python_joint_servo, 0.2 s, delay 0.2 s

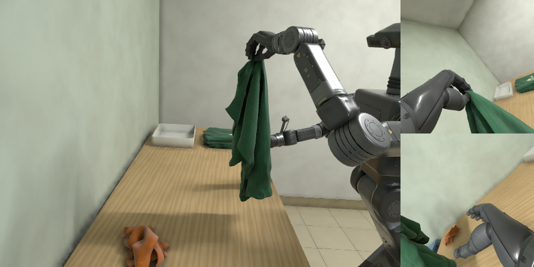R joints -14 58 -12 125 -19 -12 155, 427 -214 251, 47 87 -13, 88 -48 0, 90, tips 15 -6 124, 21 99 125, 4 99 125, -13 100 121, -28 98 106. L joints 93 35 -48 97 98 -50 0, 473 11 636, 33 -65 -69, -28 63 -72, 0, tips 11 -49 120, 22 -56 125, 4 -58 126, -12 -50 122, -27 -53 109. Torso joints 379. Base. Camera 610 1054 678, 4 -96 -29, -100 -6 5
right.servo_j([-0.236, 1.014, -0.209, 2.190, -0.333, -0.210, 2.698])
right.gripper.move(0.090)
right.move_thumb(0.015, -0.006, 0.124)
right.move_index(0.021, 0.099, 0.125)
right.move_middle(0.004, 0.099, 0.125)
right.move_ring(-0.013, 0.100, 0.121)
right.move_little(-0.028, 0.098, 0.106)
left.servo_j([1.621, 0.619, -0.834, 1.687, 1.704, -0.867, -0.005])
left.gripper.move(0.000)
left.move_thumb(0.011, -0.049, 0.120)
left.move_index(0.022, -0.056, 0.125)
left.move_middle(0.004, -0.058, 0.126)
left.move_ring(-0.012, -0.050, 0.122)
left.move_little(-0.027, -0.053, 0.109)
torso.move(0.379)
base.move(0.000, 0.000, 0.000)

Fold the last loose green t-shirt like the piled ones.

right.servo_j([-0.258, 1.036, -0.128, 2.159, -0.168, -0.142, 2.589])
right.move_little(-0.028, 0.100, 0.105)
left.servo_j([1.554, 0.549, -0.764, 1.562, 1.924, -0.990, -0.289])
left.move_thumb(0.020, -0.074, 0.105)
left.move_index(0.020, -0.036, 0.116)
left.move_middle(0.004, -0.046, 0.120)
left.move_ring(-0.012, -0.051, 0.122)
left.move_little(-0.027, -0.052, 0.109)
